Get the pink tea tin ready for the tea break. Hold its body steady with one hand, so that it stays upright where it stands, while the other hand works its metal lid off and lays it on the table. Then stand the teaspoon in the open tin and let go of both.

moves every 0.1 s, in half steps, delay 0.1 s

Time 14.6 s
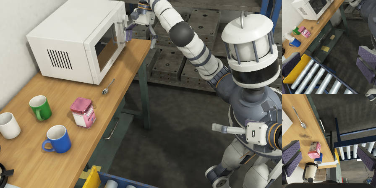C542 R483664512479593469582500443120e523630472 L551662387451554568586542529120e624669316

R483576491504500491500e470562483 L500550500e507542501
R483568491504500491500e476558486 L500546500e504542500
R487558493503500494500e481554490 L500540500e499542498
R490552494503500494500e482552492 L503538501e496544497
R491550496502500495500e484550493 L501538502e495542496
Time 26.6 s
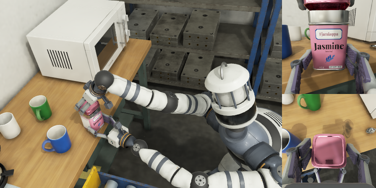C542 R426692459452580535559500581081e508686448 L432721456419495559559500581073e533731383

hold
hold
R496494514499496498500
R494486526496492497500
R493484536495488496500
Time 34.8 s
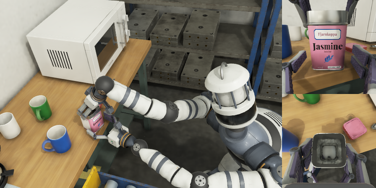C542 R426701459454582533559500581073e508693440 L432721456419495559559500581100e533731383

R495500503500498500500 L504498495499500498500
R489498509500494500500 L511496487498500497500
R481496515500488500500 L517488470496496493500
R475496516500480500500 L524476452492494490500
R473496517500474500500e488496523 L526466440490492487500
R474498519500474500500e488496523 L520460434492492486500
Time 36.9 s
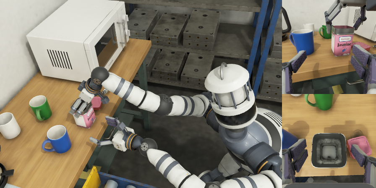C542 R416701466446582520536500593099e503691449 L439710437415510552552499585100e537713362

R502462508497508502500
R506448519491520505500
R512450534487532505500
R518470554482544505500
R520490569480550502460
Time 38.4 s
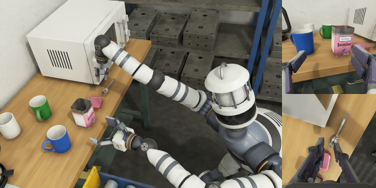C542 R437704518483597520598518499022e498686484 L439710437415510552552499585100e537713362

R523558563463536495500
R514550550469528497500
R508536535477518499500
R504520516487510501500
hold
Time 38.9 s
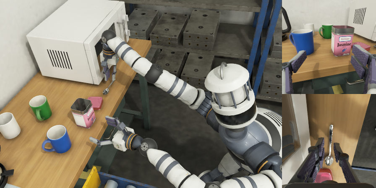C542 R441717532487599496594511469022e498689498 L439710437415510552552499585100e537713362

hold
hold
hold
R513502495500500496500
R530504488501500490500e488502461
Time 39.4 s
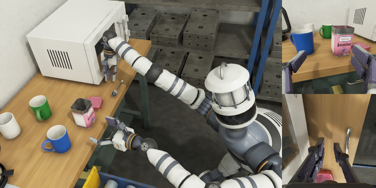C542 R443718532488599495594509468022e497689497 L439710437415510552552499585100e537713362

R545508477501500486500
R553514473502500483500
R539524480502498487500
R518532492501498493500
R506530499
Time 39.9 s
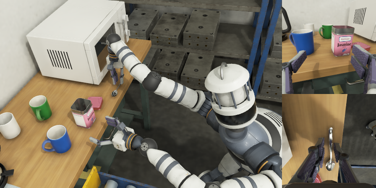C542 R452722527498600496595501469022e494691482 L439710437415510552552499585100e537713362

R502518499
R501508497
R499508498499500498477
hold
hold
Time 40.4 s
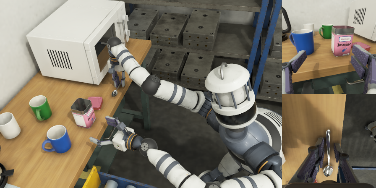C542 R453724527498600497595501469022e494692481 L439710437415510552552499585100e537713362

hold
hold
R502508499
L500500500
hold
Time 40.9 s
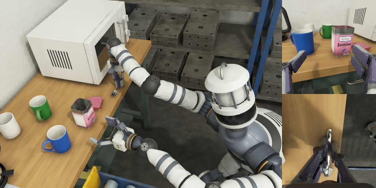C542 R453725527498600497595501469007e494692481 L439710437415510552552499585100e537713362

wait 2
R500492500
R500476500
R497464495504492507500
R491460489510484515500e509486475
R487460484514480517500e510490460
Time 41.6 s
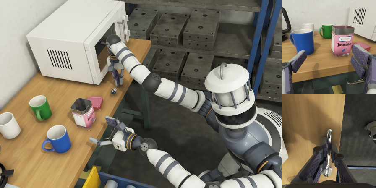C542 R452718526494600500597506475007e495689480 L439710437415510552552499585100e537713362

R485466481515476519500
R484468479516474521500
R483468477519474522500
R482468476519476522500
R480468472518476520500
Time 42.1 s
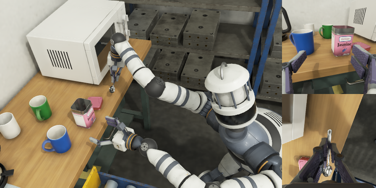C542 R448710521475596511597525498007e499686467 L439710437415510552552499585100e537713362

R479468470515474519500
R475468468516474521500e513500461
R475468468516474521500
R475468463516474521500
R475466463515474519500
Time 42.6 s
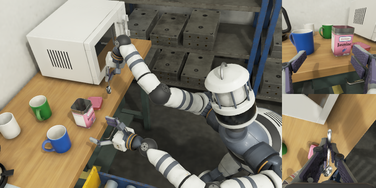C542 R441701512454587516587542526007e504685456 L439710437415510552552499585100e537713362

R474464462515472519500
R474462462515472519500e505510476
R474460462516472521500e501516477
R474462462516472521500e507506480
R476460461513472520500e507504484
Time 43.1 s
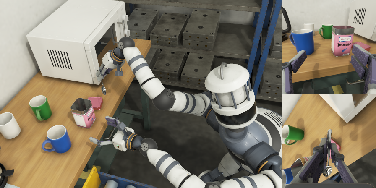C542 R434691502435575514568550554007e506686449 L439710437415510552552499585100e537713362

R476458461513472520500e500510488
R477462463513472520500
R478464464514472522500
R478464464514472522500e502504492
R478466464516472521500e494512497
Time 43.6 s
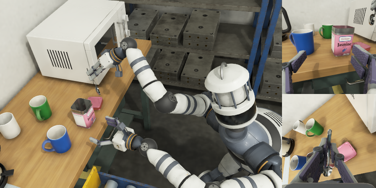C542 R428680491419559504541551575007e507687447 L439710437415510552552499585100e537713362

R479472466515472519500e495510496
R479476466513472520500e500504496
R478478464514472522500e502502495
R478486464516474521500e501508490
R480490463515474519500e500510491
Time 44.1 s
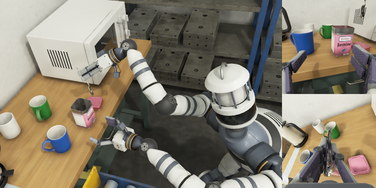C542 R421673481410542487507543590007e507689446 L439710437415510552552499585100e537713362

R480494463515472519500
R478500464515472519500
R478502464513474520500
R481504465512476518500
R485504474510482515500
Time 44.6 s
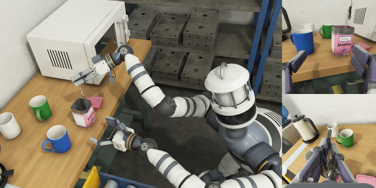C542 R416672472409530471480530593007e505692445 L439710437415510552552499585100e537713362

R491504484508488510500
R496500493
hold
hold
hold
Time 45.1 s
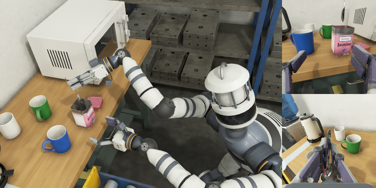C542 R414673468410526466472524593007e505692445 L439710437415510552552499585100e537713362

R500514500
R500528500e494520490
R499546498
R499560498
R500566500
R500566500
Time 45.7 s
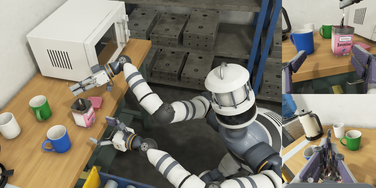C542 R414684468410525466472524593007e504699440 L439710437415510552552499585100e537713362

R499556498e495532487
R499544498
R500534500
R500522500
R500512500
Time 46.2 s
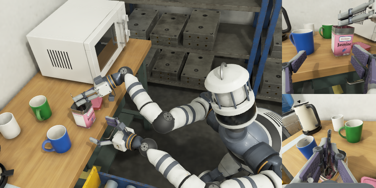C542 R414696468410526466472524593007e504705437 L439710437415510552552499585100e537713362

hold
hold
hold
R500500500500498500514
R500500500500498500508
R500500500500500500500
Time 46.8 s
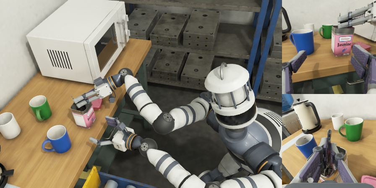C542 R414697468410526465471524593007e504705437 L439710437415510552552499585100e537713362

hold
hold
hold
R505496502
R512488505
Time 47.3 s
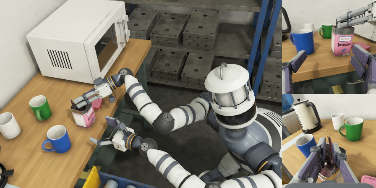C542 R415697468410526465471524593015e504705437 L439710437415510552552499585100e537713362

R524476510500500500540
R536468515500500500540
R552462519500500500540e508478502
R565460523500500500540
R570462527500500500540
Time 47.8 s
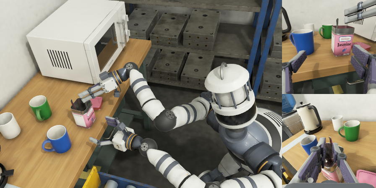C542 R425690472410526466472524593016e507700437 L439710437415510552552499585100e537713362

R571464529499498498538
R561468523
R541478516e505482509
R521488509
R507496505
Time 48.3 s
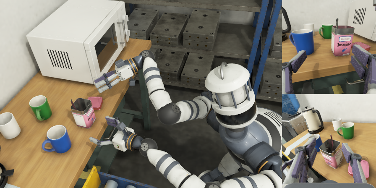C542 R440682478410526465471524593060e509693438 L439710437415510552552499585100e537713362

hold
hold
hold
hold
hold
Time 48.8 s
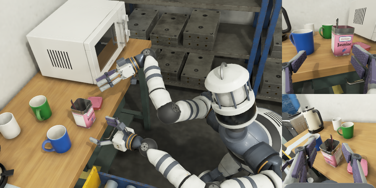C542 R441681478410526465471524593060e509693439 L439710437415510552552499585100e537713362

hold
hold
hold
hold
hold
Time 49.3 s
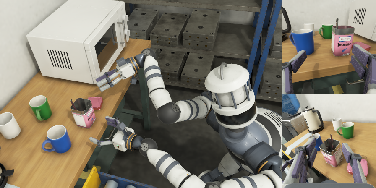C542 R441681478410526465471524593060e509693439 L439710437415510552552499585100e537713362

done
